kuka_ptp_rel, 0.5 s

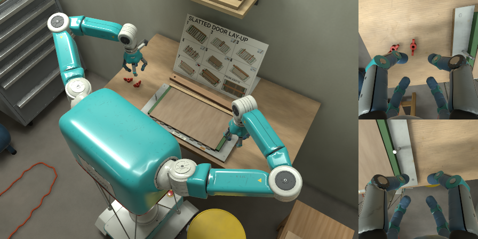R joints 85 83 -63 128 -74 92 20, 363 -291 934, 0 -1 -100, -71 -71 1, 42, tips 0 -28 123, 28 0 123, 0 28 123, -27 0 123. L joints 94 85 -74 129 -73 87 19, 363 292 936, 1 0 -100, 71 -71 1, 45, tips 0 29 123, 30 0 124, 0 -29 123, -29 0 123. Torso joints 332. Base. Camera -227 -539 2005, 40 38 -84, 66 -75 -3

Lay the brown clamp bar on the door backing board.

R: PTP_REL {A1 2.62, A2 -9.82, A3 -2.34, A4 -5.77, A5 -2.08, A6 1.68, A7 15.09}
R: GRIP(65.3)
R: SET_thumb({thumb_x 0.0, thumb_y -11.3, thumb_z 0.7})
R: SET_index({index_x 11.4, index_y 0.0, index_z 0.4})
R: SET_middle({middle_x 0.0, middle_y 11.5, middle_z 0.2})
R: SET_ring({ring_x -12.1, ring_y 0.0, ring_z -0.1})
L: PTP_REL {A1 -0.03, A2 0.02, A3 -0.01, A4 -0.04, A5 -0.01, A6 -0.02, A7 -0.07}
L: GRIP(45.2)
